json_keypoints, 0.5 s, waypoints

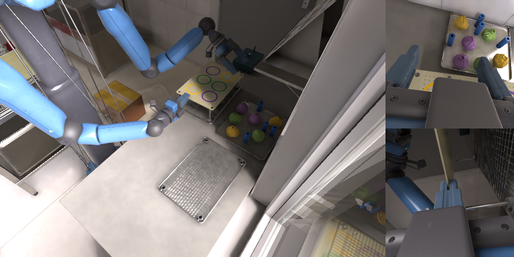R 366 294 113, 0 100 -1, 0 -1 -100, 2. L 506 519 205, 82 0 -57, 0 -100 0, 94. Base. Camera 821 -302 848, -35 50 -79, 82 57 -1
{"right": {"points": [365.8, 173.5, 114.7, 366.1, 293.7, 124.1, 366.0, 293.4, 102.3]}, "left": {"points": [407.5, 519.2, 273.2, 505.7, 462.0, 204.4, 506.1, 576.0, 204.6]}, "base": [0.0, 0.0, 0.000]}

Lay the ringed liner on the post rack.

{"right": {"points": [354.8, 180.6, 111.1, 355.1, 300.6, 121.2, 355.0, 300.6, 101.2]}, "left": {"points": [407.7, 518.9, 273.2, 505.9, 461.7, 204.4, 506.3, 575.7, 204.6]}}
